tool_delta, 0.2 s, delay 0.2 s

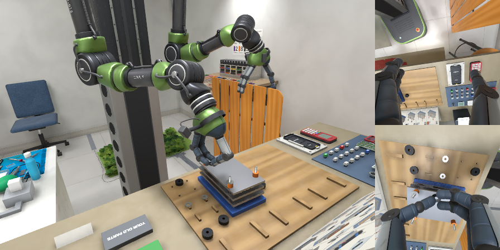R 41 308 488, 2 100 -3, -67 3 74, 1, tips 0 -12 129, 12 7 130, -12 6 130. L 272 208 889, 0 100 0, 97 0 26, 126, tips 0 75 145, 12 -74 147, -12 -74 147. Base. Camera 429, -2 37 93, 100 7 0

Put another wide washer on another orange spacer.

R456559499502499500499t500502499i500499500m500499499 L501500500 B500500500
